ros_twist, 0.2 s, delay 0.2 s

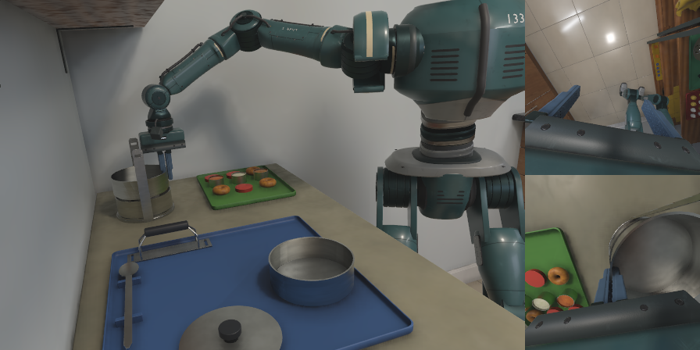R 108 -735 91, -1 -1 -100, 54 -84 0, 3. L 380 373 241, 0 0 -100, 0 -100 0, 110. Base. Camera 1015 -265 388, -93 -21 -30, -20 98 -7

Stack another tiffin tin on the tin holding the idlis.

right_twist: {linear: {x: -0.001, y: 0.001, z: -0.010}, angular: {x: 0.00, y: 0.00, z: 0.00}}
right_gripper: {position: 0.000}
left_twist: {linear: {x: 0.000, y: 0.000, z: 0.000}, angular: {x: 0.00, y: 0.00, z: 0.00}}
left_gripper: {position: 0.110}
cmd_vel: {linear: {x: 0.000, y: 0.000}, angular: {z: 0.00}}
